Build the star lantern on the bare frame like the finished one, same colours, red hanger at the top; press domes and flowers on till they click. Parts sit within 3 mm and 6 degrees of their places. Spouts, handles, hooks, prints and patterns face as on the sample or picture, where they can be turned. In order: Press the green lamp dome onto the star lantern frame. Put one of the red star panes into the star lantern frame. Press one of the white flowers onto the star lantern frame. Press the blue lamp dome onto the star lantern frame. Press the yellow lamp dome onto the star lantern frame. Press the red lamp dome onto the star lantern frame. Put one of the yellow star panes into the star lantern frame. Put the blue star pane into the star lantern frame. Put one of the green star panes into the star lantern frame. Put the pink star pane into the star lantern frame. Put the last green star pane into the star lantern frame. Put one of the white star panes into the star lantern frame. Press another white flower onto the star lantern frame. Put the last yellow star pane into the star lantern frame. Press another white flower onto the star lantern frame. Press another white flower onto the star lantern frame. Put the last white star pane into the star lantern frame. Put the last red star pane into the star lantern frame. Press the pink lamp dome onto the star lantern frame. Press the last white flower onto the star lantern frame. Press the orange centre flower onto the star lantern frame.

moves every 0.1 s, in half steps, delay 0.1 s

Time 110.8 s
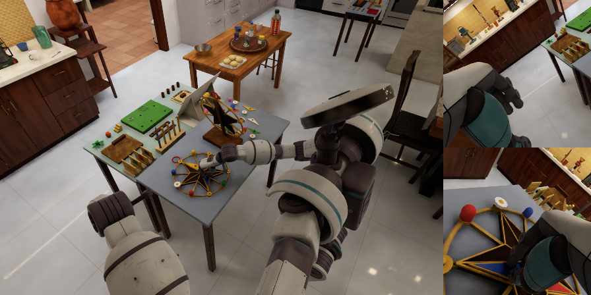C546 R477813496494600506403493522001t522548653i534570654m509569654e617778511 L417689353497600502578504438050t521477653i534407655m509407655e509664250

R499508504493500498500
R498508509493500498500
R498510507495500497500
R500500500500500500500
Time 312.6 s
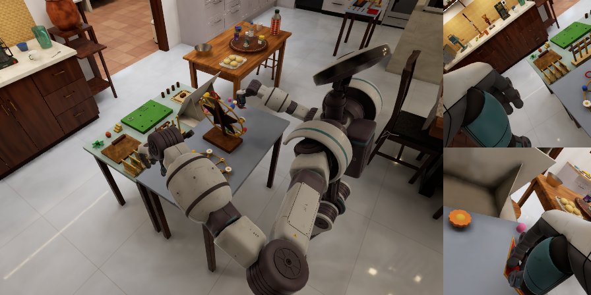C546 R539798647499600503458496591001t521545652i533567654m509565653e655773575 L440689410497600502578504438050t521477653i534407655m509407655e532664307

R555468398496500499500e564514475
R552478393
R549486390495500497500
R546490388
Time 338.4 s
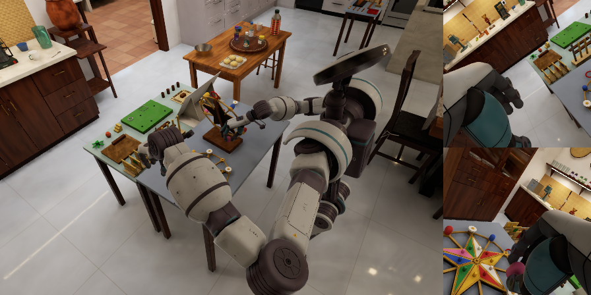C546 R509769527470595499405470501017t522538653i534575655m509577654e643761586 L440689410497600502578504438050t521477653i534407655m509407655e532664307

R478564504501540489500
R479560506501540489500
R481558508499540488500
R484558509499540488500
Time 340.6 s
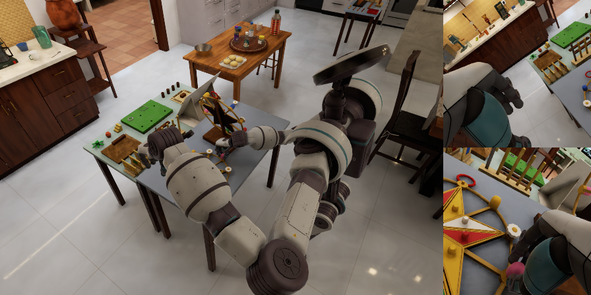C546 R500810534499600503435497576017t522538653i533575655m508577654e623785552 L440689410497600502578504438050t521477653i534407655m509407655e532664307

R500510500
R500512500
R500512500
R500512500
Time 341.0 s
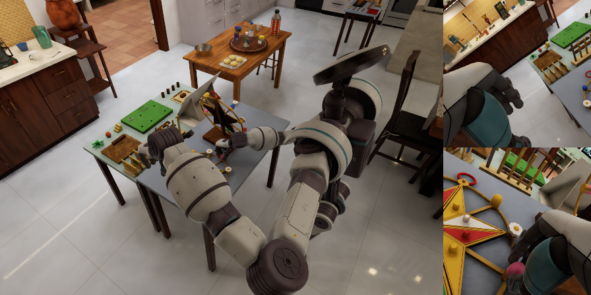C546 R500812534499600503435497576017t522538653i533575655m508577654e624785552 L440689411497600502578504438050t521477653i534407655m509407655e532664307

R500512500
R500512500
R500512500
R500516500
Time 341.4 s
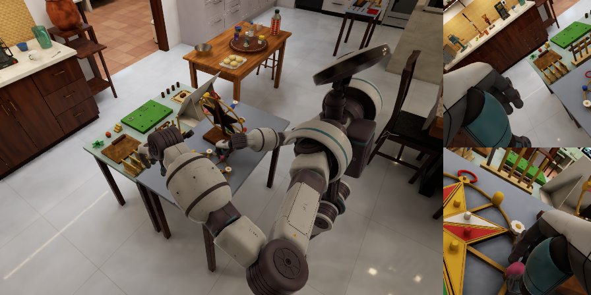C546 R500814534499600503435497576017t522538653i533575654m508577654e624786551 L440689410497600502578504438050t521477653i534407655m509407655e532664307

R500520500500500500500
R500526500
R501530502t503527491m500488496e507502502
R502532501
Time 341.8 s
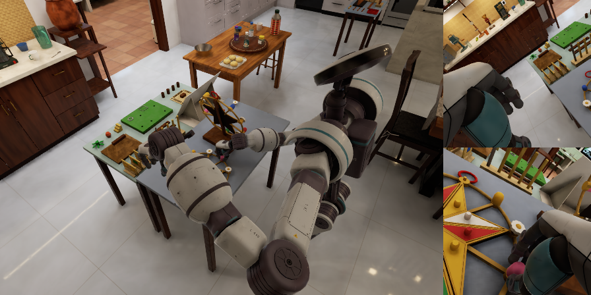C546 R500815534498600503435497576017t522538653i533574654m508576653e625786551 L440689410497600502578504438050t521477653i534407655m509407655e532664307

R498502501500500500500 L495502504
R499502502 L495502504
hold
hold
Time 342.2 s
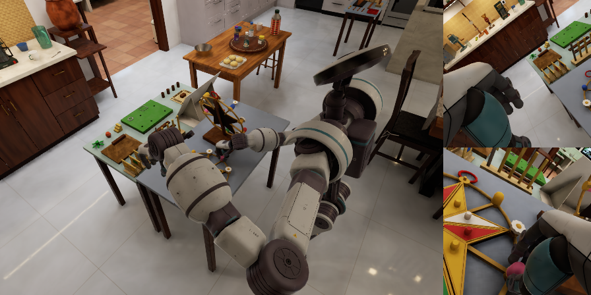C546 R500815534498600503435497576017t522538653i533574654m508576654e625786552 L439690411497600502578504438050t521477653i534407655m509407655e532664307

hold
hold
R498502501
hold
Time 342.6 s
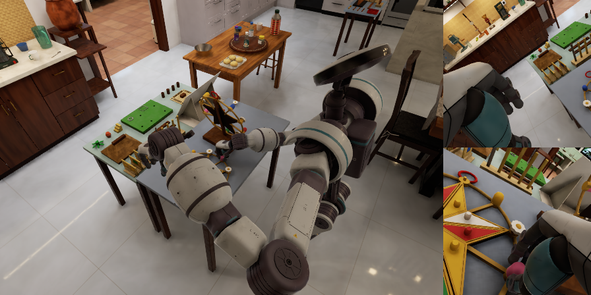C546 R500815534498600503435496576017t522538653i533574654m508576654e625786552 L440689410497600502578504438050t521477653i534407655m509407655e532664307

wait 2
Rt502526491i498488496m500489495
Rt501513497i499494498m500495498
Rt500499500i499500500m500499500
Ri500501500m500501500
hold
R500502500t500500499i500501500m500501500
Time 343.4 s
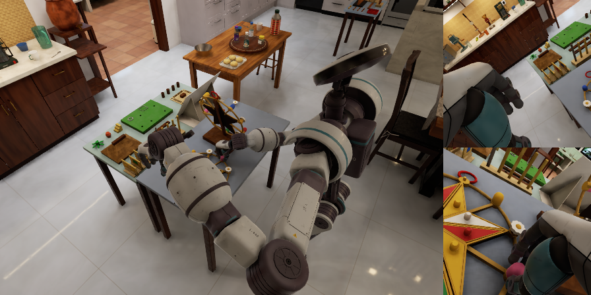C546 R500815534498600503435497576021t522535653i534575655m508578654e625786552 L440689411497600502578504438050t521477653i534407655m509407655e532664307

Ri500502500m500502500
Rt500496500i500507500m500506500
Rt500493500i500510500m500510500
Rm500506500
Rt500498500
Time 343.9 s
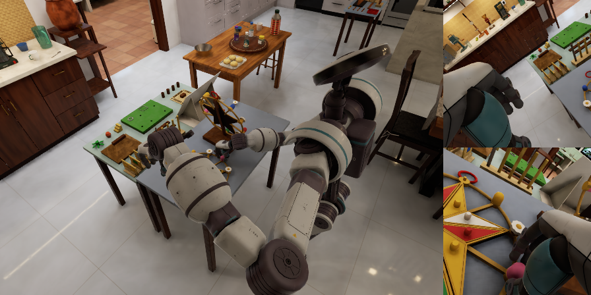C546 R500815534498600503435496576036t522529653i533585655m508587654e625786552 L440689411497600502578504438050t521477653i534407655m509407655e532664307

Rm501499500
hold
R502492499
R506482500499500498500t500499500i500501500m500501500
R517464495502502499500t500496500i500505500m500505500
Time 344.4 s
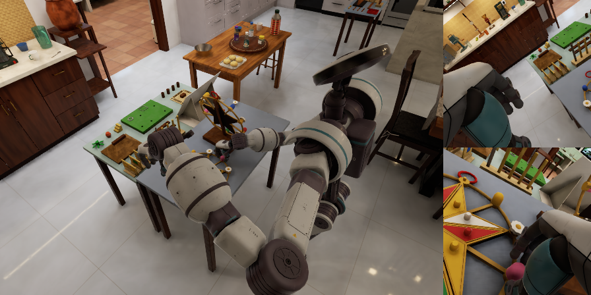C546 R500813534498600503435497576036t522529653i533586655m509586654e625786552 L440689411497600502578504438050t521477653i534407655m509407655e532664307

R532446488505502503500t500493500i500508500m500508500
R558440477511504509500e532502509
R583448469516506512500e555506509
R604464469519506513500e575510507
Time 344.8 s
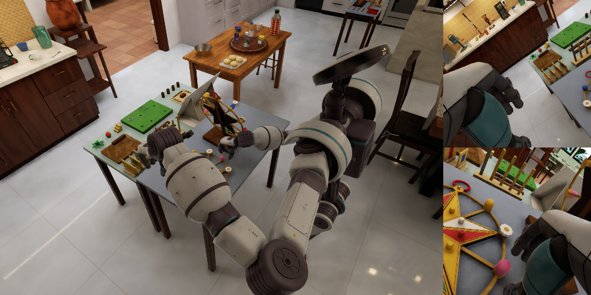C546 R511802531493599510438488577051t521523653i534594655m509594654e631786553 L439689411497600502578504438050t521477653i534407655m509407655e532664307

R612474477521508515500e587508506
R616486489520510513500e597504511
R616494503518512511500e601494516
R611500523515510510500e607484525
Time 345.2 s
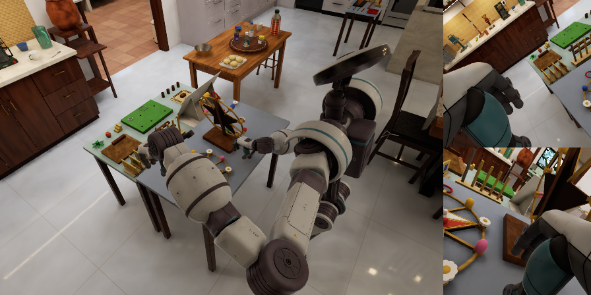C546 R533798529483596524445471578051t521522653i534594655m509594654e650786556 L440689410497600502578504438050t521477653i534407655m509407655e532664307

R606504542515510508500e612472532
R595506561512508505500e611458542
R584504579509506503500e608444554
R568502595507502502500e598430563
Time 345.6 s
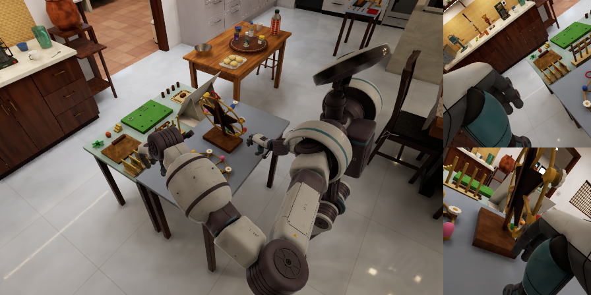C546 R553798541480592533451462578051t521522653i534594655m509594654e673778565 L440689410497600503578504438050t521477653i534407655m509407655e532664307

R549498602505500503500e587420568
R532494609502496501500e572412568
R521492613500494500500e564408567
R511492616499494498500e552406562
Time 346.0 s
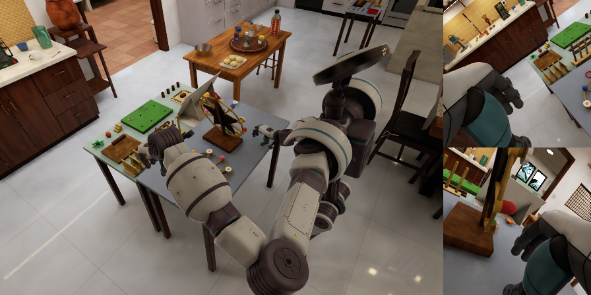C546 R561797563478592534450460576051t521522653i534594655m509594654e689761579 L440689411497600502578504438050t521477653i534407655m509407655e532664307

R504490618498494499500e542408556
R497492618497494497500e533414549
R492496615495494497500e525424543
R485492617495494497500
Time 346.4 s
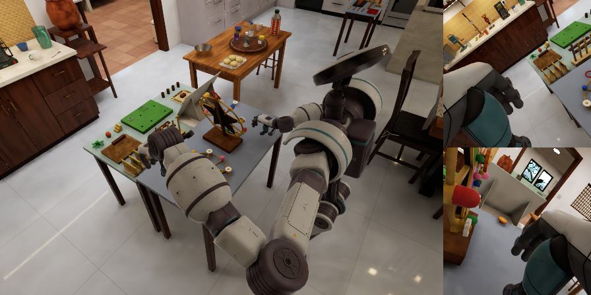C546 R560796587479593531446462575051t522522653i534594655m509594654e695743589 L440689411497600502578504438050t521477653i534407655m509407655e532664307

R484498615494494495500
R480498616494496495500
R475498614493496496500
R473502614493498496500e482476522
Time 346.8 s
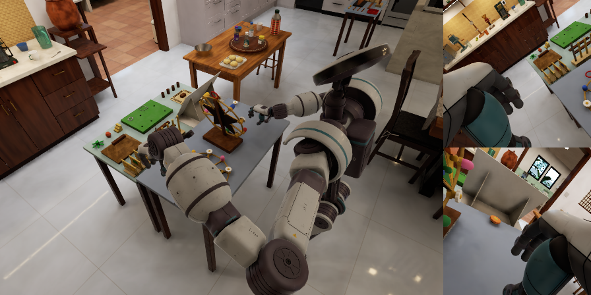C546 R556795611481595526442468575051t522522653i534594655m509594654e696734594 L440689411497600502578504438050t521477653i534407655m509407655e532664307

R469504613493500496500e471484521
R467508614492502494500
R464510613492502494500
R462514611492502494500
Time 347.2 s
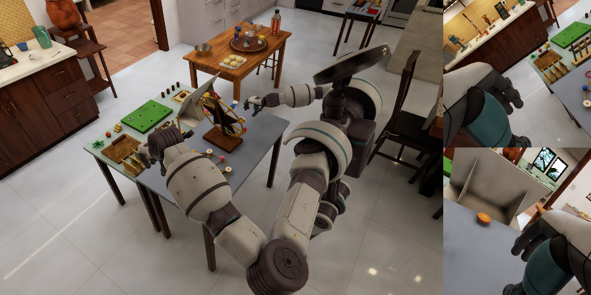C546 R550797634486597520441475577051t522522653i534594655m509594654e688733598 L440689411497600502578504438050t521477653i534407655m509407655e532664307

R460516610492504494500
R458516611491506492500e426512518
R457520609491508492500e417512516
R455522607491508492500e410512514
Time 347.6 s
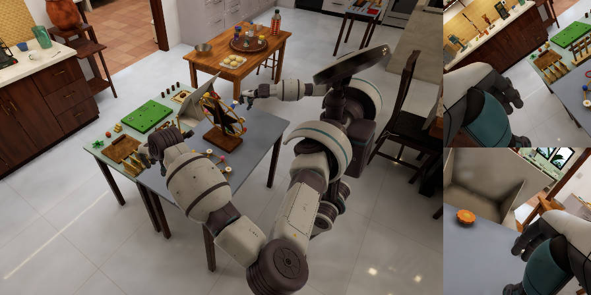C546 R541800657491599514443484581051t522522653i534594655m509594654e674735602 L440689411497600502578504438050t521477653i534407655m509407655e532664307

R455524607489508493500
R454526605489508493500
R453528602491510492500
R458528585494508493500
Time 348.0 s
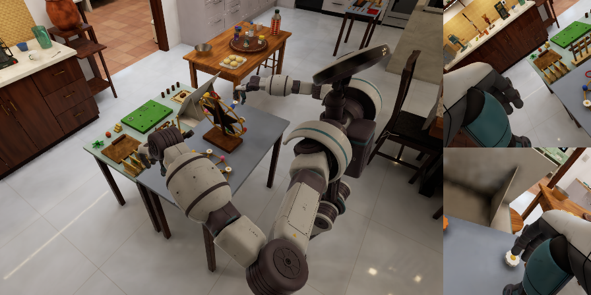C546 R532805678497600506448493585051t522522653i534594655m509594654e652737603 L440689411497600502578504438050t521477653i534407655m509407655e532664307

R467528564494506495500
R480520537497504497500
R491512513
hold
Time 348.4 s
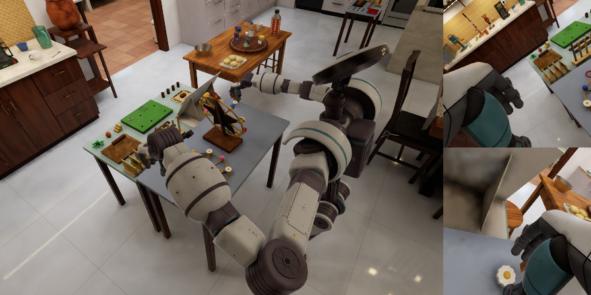C546 R528808688499600502450498587051t522522653i534594655m509594654e639737603 L439689411497600502578504438050t521477653i534407655m509407655e532664307

hold
hold
R498502501
R498506501
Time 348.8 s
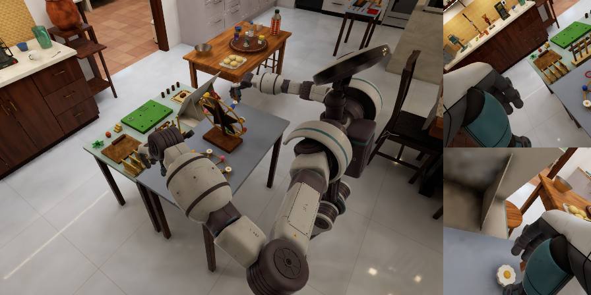C546 R528809687499600503450497587051t522522653i534594655m509594654e639737603 L440689411497600502578504438050t521477653i534407655m509407655e532664307

R498516499
R498528499
R498534501
R499532502
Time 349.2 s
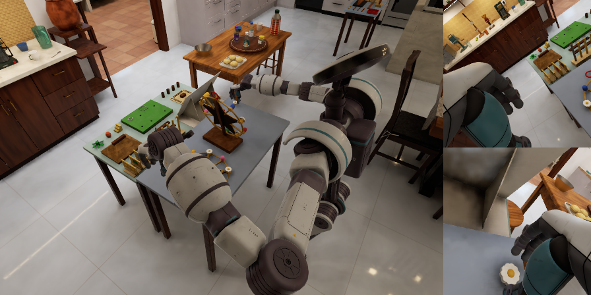C546 R528813687499600503450497587051t522522653i534594655m509594654e637739602 L440689411497600502578504438050t521477653i534407655m509407655e532664307

R500526500
R499520498
hold
R500502500
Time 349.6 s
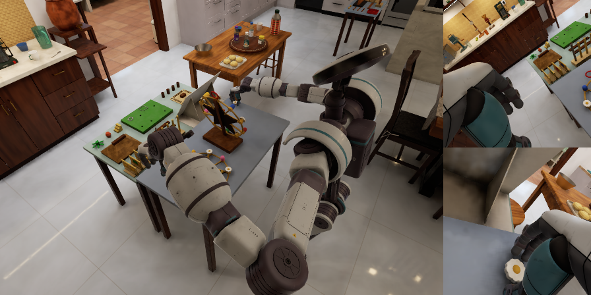C546 R527817687499600503450497587051t522522653i534594655m509594654e635740601 L440689411497600502578504438050t521477653i534407655m509407655e532664307

hold
Rt500502500i500498500m500499500
Rt500505500i500495500m500496500
Ri500495500
Rt500504500i500495500m500496500
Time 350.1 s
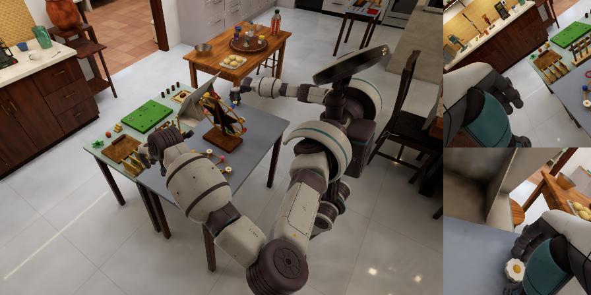C546 R528817687499600503450497587045t522525653i533591655m509592654e636740601 L440689411497600502578504438050t521477653i534407655m509407655e532664307

Rt500503500i500495500m500496500
Rt500503500i500495500m500496500
Rt500503500i500495500m500496500
Rt500503500i500495500m500496500
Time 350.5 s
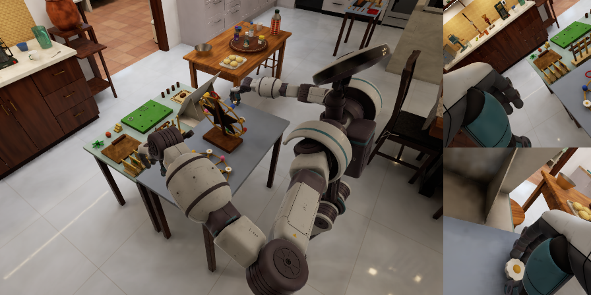C546 R528817687499600503450497587036t522529653i533585655m509587654e636740601 L440689411497600502578504438050t521477653i534407655m509407655e532664307

Rt500498501i500499500m500496501
Rt500498500m500496500
Rm500495500
Rt500508499i500496499m500498499
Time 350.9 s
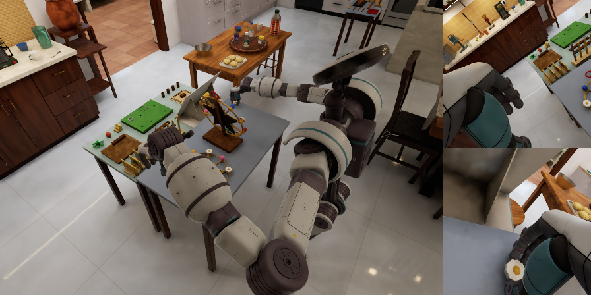C546 R528817687499600503450497587035t522527653i534583655m509582655e636740601 L440689411497600502578504438050t521477653i534407655m509407655e532664307

Rt501517497i499492498m499495498
hold
Rt501516496i499492498m500493497
Rt501519496i499490498m500492497
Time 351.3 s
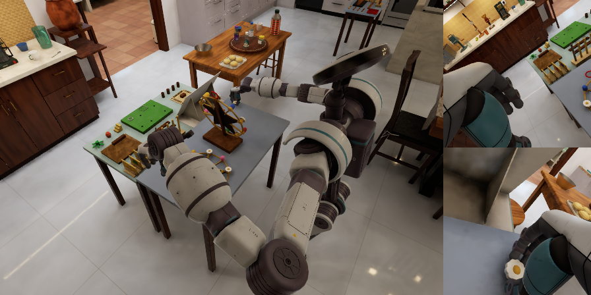C546 R528817687499600503450497587030t522531653i534582654m509582654e636740601 L440689411497600502578504438050t521477653i534407655m509407655e532664307

Rt501520495i499489497m500491497
hold
hold
R500486500i498490497e508488506
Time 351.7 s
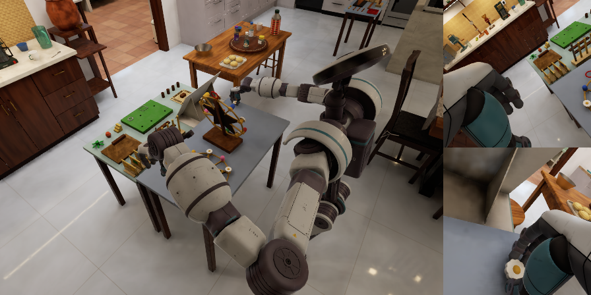C546 R528817687499600503450497587029t521531653i534581654m509581654e636740601 L440689411497600502578504438050t521477653i534407655m509407655e532664307

R501466496
R508438483500496500500t502521494i498489497
R516424464500492500500t502520495i498490497
R528414446500488500500t502521495i498489497
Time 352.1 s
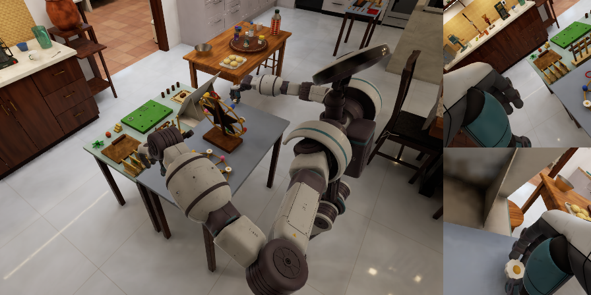C546 R528809685499600503449497586029t521531653i534581654m509581654e643737603 L439689411497600502578504438050t521477653i534407655m509407655e532664307

R532412432498486499500t502524494i498488497m499489496
R536414425498484499500t503527492i498486496m499488495e586460514
R536414423496486499500t503528492i498485496m499487495e579456514
R534414423495488497500m500487495
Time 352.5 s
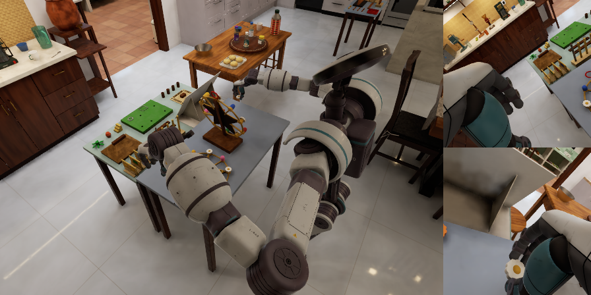C546 R535791672499600504441496580029t521532653i534582655m508581654e661729606 L440689411497600502578504438050t521477653i534407655m509407655e532664307

R534416423495488497500
R530410426495490497500
R531408428493494498500
R530410426
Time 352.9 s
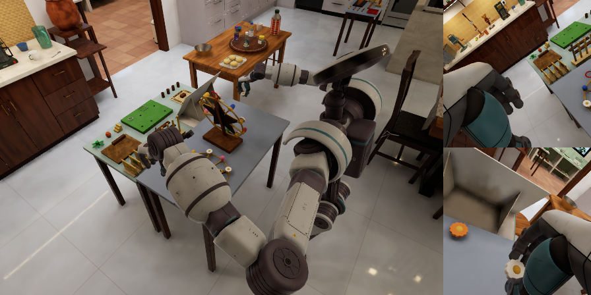C546 R541773656500600502435499576029t521532653i534581655m509581654e672722608 L440689411497600502578504438050t521477653i534407655m509407655e532664307

R530412424494498495500
R529414423494500495500e531458505
R529416421495502497500
R531420416498506499500
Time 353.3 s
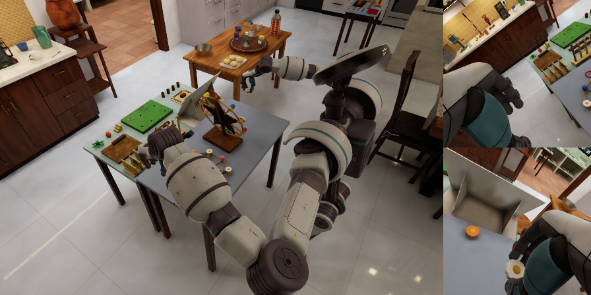C546 R548756641501600499435501576029t521532653i534581655m509581654e680714608 L440689411497600502578504438050t521477653i534407655m509407655e532664307

R531422414500508500500
R532424411500510500500
R532426409500510500500
R532430409500510500500
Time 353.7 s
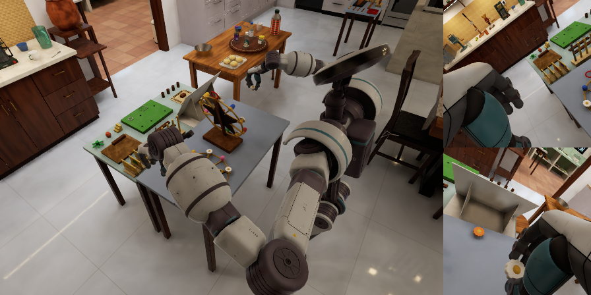C546 R554740623500600500439500579029t521532653i534581655m509581654e684709608 L440689411497600502578504438050t521477653i534407655m509407655e532664307

R532430409502512501500
R531432407502512501500
R530434412502512501500e480482510
R525446428502510499500
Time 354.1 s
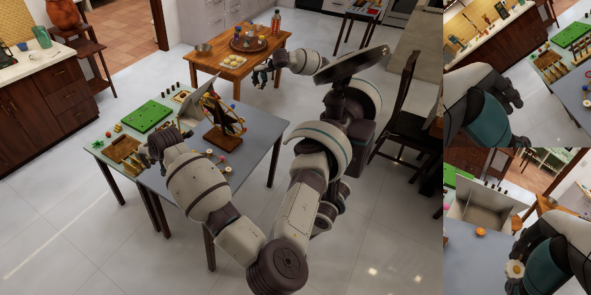C546 R561726605498600503446497584029t521532653i534581655m509581654e683705610 L440689411497600502578504438050t521477653i534407655m509407655e532664307

R518462447500508500500
R508480471
R503492491
R500498500499500498500t503525493i498486496m500489497
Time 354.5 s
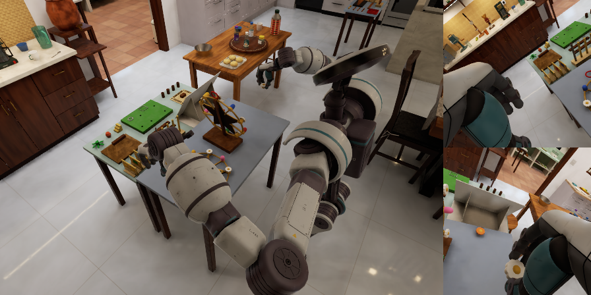C546 R564719596498600504450496586029t521532653i534581655m509581654e680704611 L440689410497600502578504438050t521477653i534407655m509407655e532664307

Rt502519495i498489496m500492497
R500500500i498489497
B500501501
B497504509
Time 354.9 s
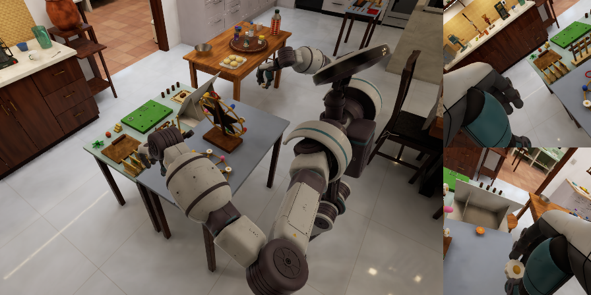C546 R564719596499600503450496586029t521531653i533581655m509581654e679704611 L440689411497600502578504438050t521477653i534407655m509407655e532664307

B491511523
B484519539
B478526553
B474530563
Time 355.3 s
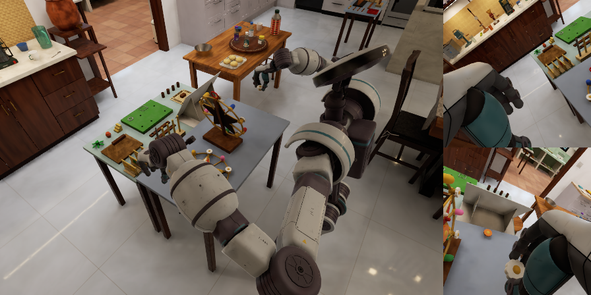C546 R553719586498600502443497582029t521531653i533582655m509581654e664704607 L443689392497600501583503444050t521477653i534407655m509407655e546664291

B472532568
B473531567
B476529562
B480524552
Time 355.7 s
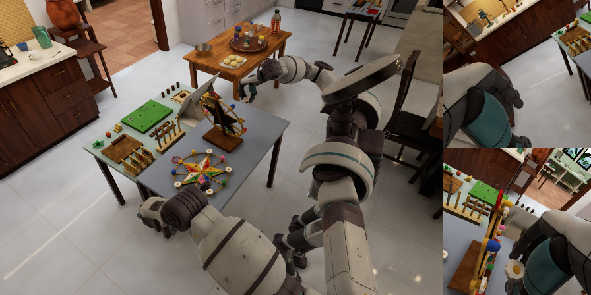C546 R531718551498600503429496570029t521531653i533581655m509581654e635704595 L459690340496600502592504460050t521477653i534407655m509407655e580664263

B485518538
B491510521
hold
hold
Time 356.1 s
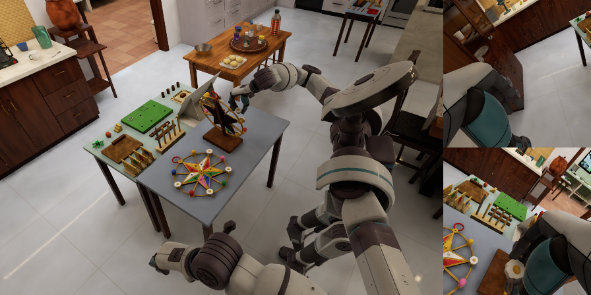C546 R522718533498600503422496563029t522531653i533581655m509581654e625704589 L472690316496600502595505469050t521477653i534407655m509407655e594664253

hold
hold
hold
hold
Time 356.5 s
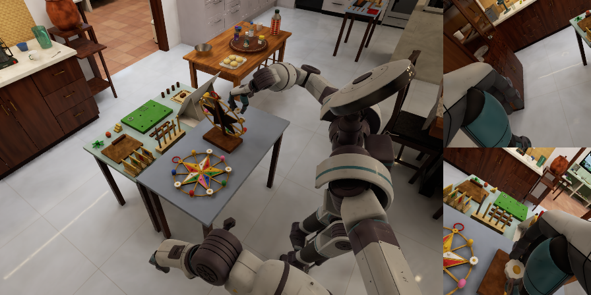C546 R522719536498600502423497563029t521531653i533582655m509581654e625704590 L470689319496600501595504469050t521477653i534407655m509407655e593664254

hold
hold
hold
hold
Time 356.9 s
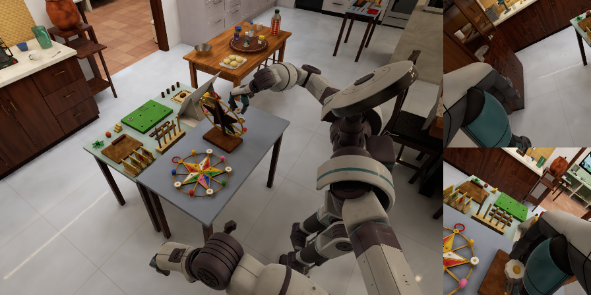C546 R522719535497600503423496563029t521531653i533582655m509581654e625704590 L471689318496600501595504469050t521477653i534407655m509407655e594664254

R494504500500496500500
R485508498501490502500
R473520500502480501500
R461530501503472503500
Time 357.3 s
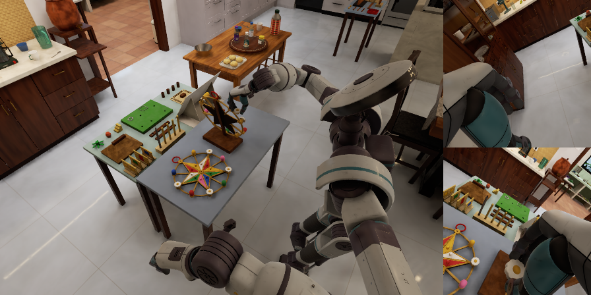C546 R520720535497600503420496559029t521531653i533581655m509581654e626705590 L471689318496600501595504469050t521477653i534407655m509407655e594664254

R451544504502464506500t502521494i498488496
R445550504502460508500t502524494i498486496m499490497
R444556500502460508500t502526492i498485495m499489496
R443560496503460510500t503528492m500488496
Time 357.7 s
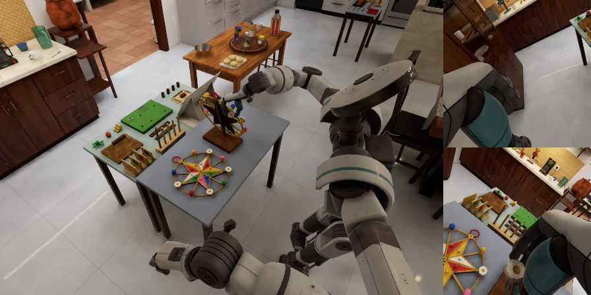C546 R510729535493600504407492537029t521531653i533581654m509581654e628708589 L471689318496600501595504469050t521477653i534407655m509407655e594664254

R441568492502460514500i498485495
R440576488501462516500
R442586482502468520500
R446596474502474527500e511544488
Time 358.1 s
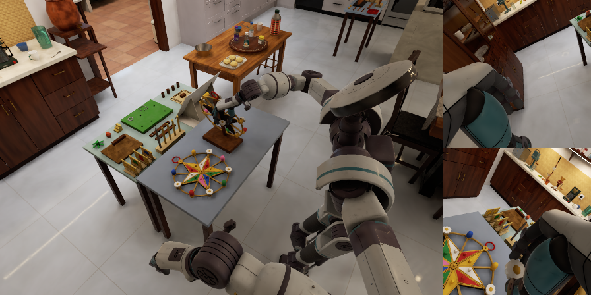C546 R497743533484599502402484511029t521531653i534581654m509581654e630715588 L471689318496600501595504469050t521477653i534407655m509407655e594664254

R452604466501486531500
R458604458501500531500
R461600453500514529500
R459594454502526527500
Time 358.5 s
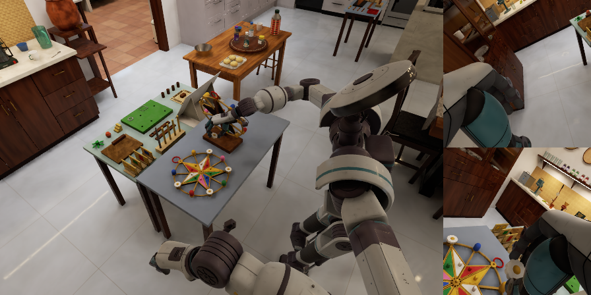C546 R487763526466594502406466504029t521531653i534581654m509581654e630731582 L471689318496600501595504469050t521477653i534407655m509407655e594664254

R456586459504536520500
R452576466504540513500
R448564474503542510500e438610410
R446556480502544506500
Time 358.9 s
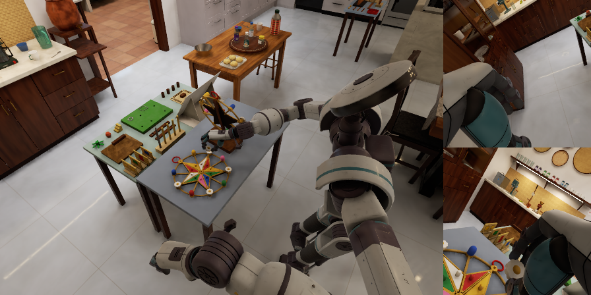C546 R478780519457589513414455525029t521531653i534581654m509581654e621756565 L471689318496600501595504469050t521477653i534407655m509407655e594664254

R442548488500544500500
R439548493498542494500
R435542500498542492500
R431538508495540489500e405532420
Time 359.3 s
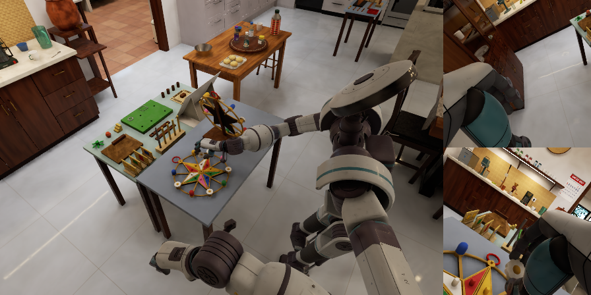C546 R466790517463590524425456549029t521531653i534581654m509581654e604770547 L471689318496600501595504469050t521477653i534407655m509407655e594664254

R428534517490538486500e402514429
R422528527485536486500e400500436
R421528536483534484500e400490438
R421526542480530481500e402478443
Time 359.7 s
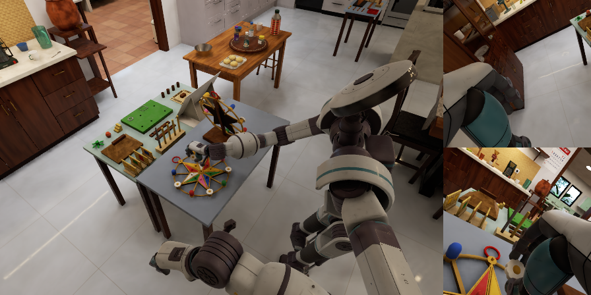C546 R452797521479595524436468570029t521531653i534581654m509581654e584771533 L471689318496600501595504469050t521477653i534407655m509407655e594664254

R420526547476528482500e404468449
R422528548474526483500e405460455
R436532544477520486500e422462463
R452532535483514491500e441468471
